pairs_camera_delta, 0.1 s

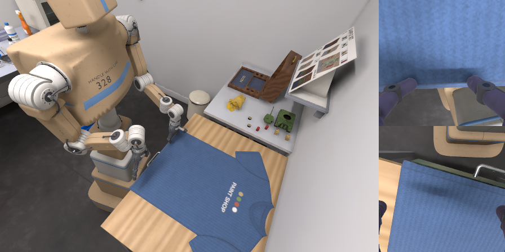R -237 193 947, -10 65 75, 28 -70 65, 126, tips 0 -74 146, 0 74 147. L -99 75 1213, -10 65 75, -50 62 -60, 59, tips 0 38 146, 0 -38 147. Base. Camera 1795, 10 -65 -75

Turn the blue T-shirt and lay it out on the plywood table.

R: position x=+0 y=+0 z=+0 | L: position x=-1 y=+5 z=+5 rotation rx=-0.1 ry=+0.0 rz=+0.0 grip=+1 thumb thumb_x=+0 thumb_y=+0 thumb_z=+0 index index_x=+0 index_y=-1 index_z=+0
